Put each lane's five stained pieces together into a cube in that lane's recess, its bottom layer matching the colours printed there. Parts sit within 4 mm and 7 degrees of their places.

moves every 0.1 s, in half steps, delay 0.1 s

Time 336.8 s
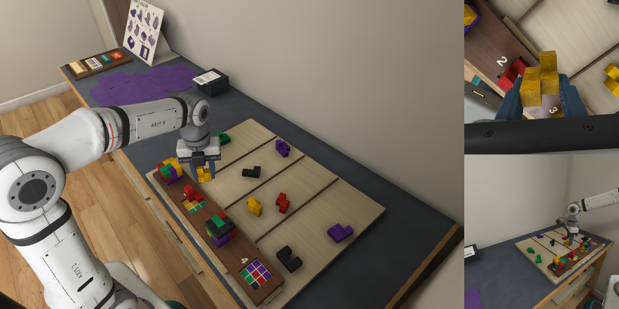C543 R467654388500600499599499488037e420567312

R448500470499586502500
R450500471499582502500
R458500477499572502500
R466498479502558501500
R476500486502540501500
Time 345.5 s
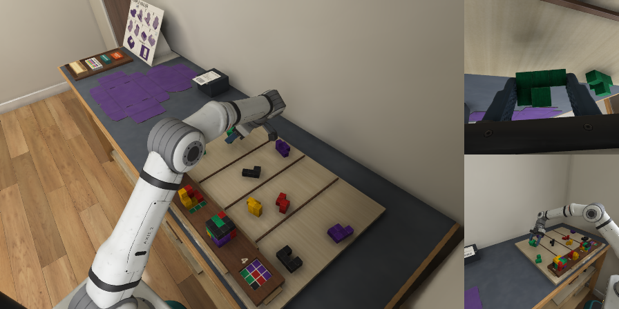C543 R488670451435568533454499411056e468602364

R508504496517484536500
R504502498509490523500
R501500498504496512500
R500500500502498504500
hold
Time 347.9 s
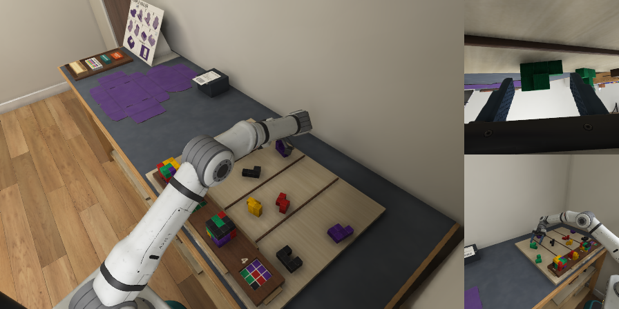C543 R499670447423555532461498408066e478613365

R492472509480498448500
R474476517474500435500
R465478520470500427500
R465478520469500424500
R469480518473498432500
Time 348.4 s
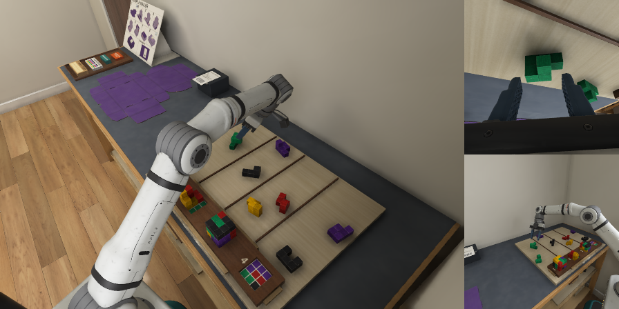C543 R495663450462592514461498408047e459599367

R474482514477498444500
R485488512485500461500
R490492508489500476500
R496496502495500489500
hold
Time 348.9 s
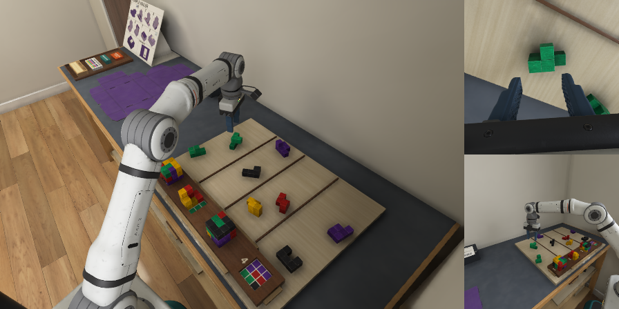C543 R490659453500600499462499408047e448596370

hold
R498500499500500500500
R498504499
R498522499
R500544500
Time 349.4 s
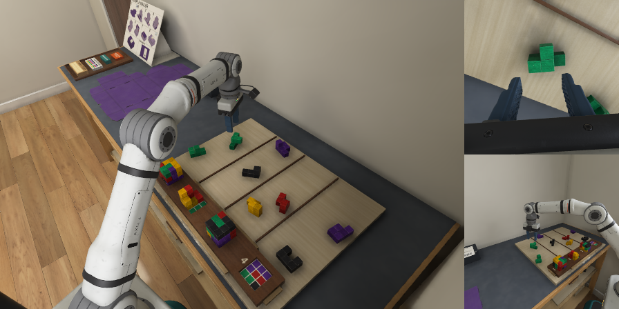C543 R490661453500600499462499408047e448596370

R500556500
R500552500
R499540497
R501528498
R500514500
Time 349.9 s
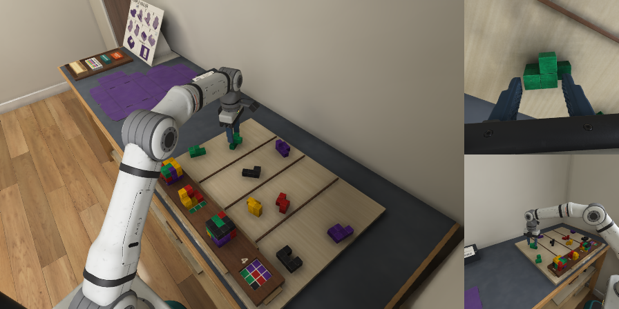C543 R490673453500600499462499408047e449597371

hold
hold
R500500500500500500483
hold
hold
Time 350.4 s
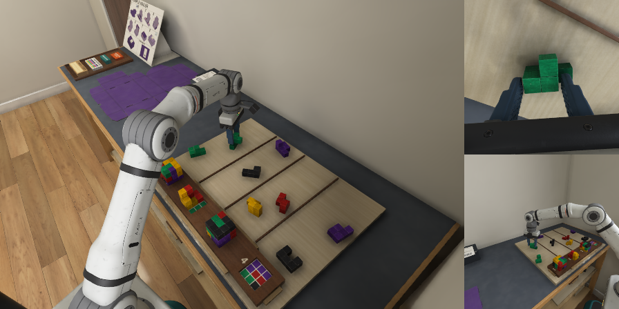C543 R490674453500600499462499408038e449597371

hold
hold
hold
R500484500500500500490
R500468500
R498440499
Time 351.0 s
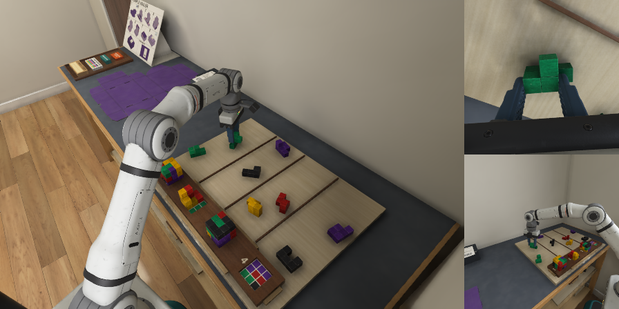C543 R490671453500600499462499408037e449597371

R499420497
R498418496500496500500
R497434491500492500500
R491460477500478500500
R485482461500462500500
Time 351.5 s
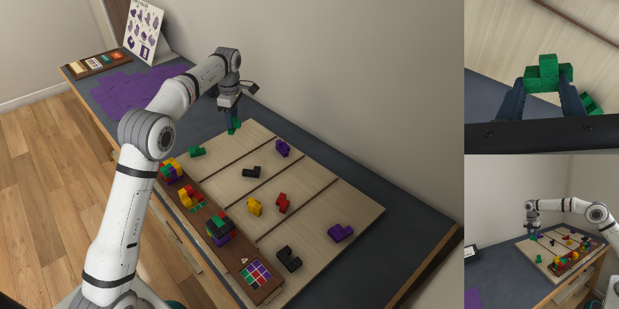C543 R489654451500600499469499405037e447593367

R480494441500444500500
R473498425500428500500
R470498412500418500500
R467498408500412500500
R466500407498410499500
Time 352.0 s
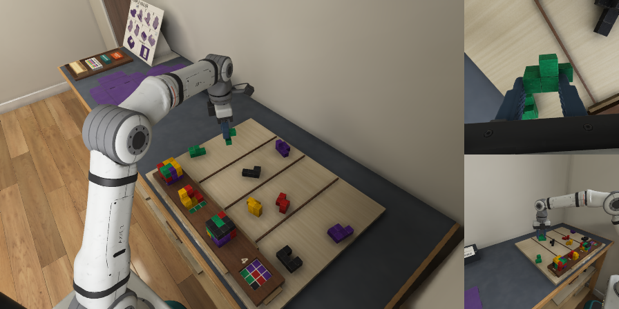C543 R482653432501600500533500406037e439579349

R466500407498410499500
R466498407497410501500
R466498407497410501500
R466498407498410499500
R466498407500410500500
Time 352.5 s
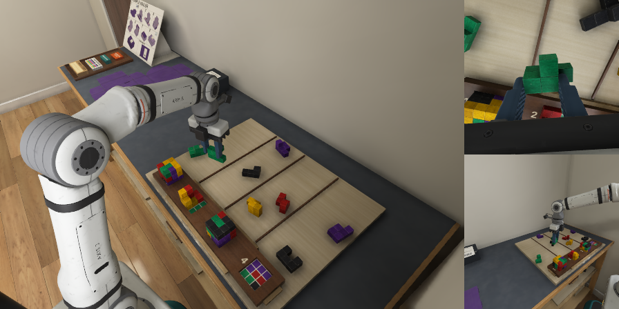C543 R473653407501600500591499460037e429569328

R467500408500410500500
R467500408497410501500
R468498411498412499500
R469498417498418499500
R473500432498432499500
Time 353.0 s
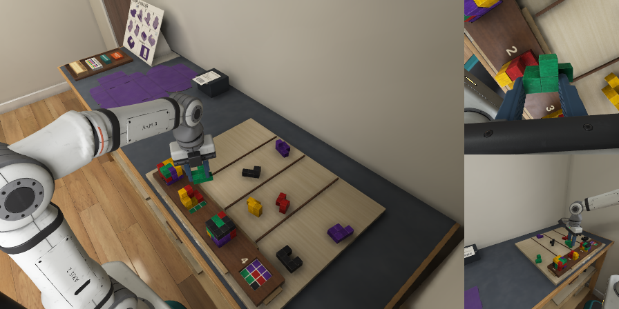C543 R464652384501600501593499537037e417566307

R481502449497448501500
R490510469499466502500
R494518484500482500500
R497524493500494500500
R499526497
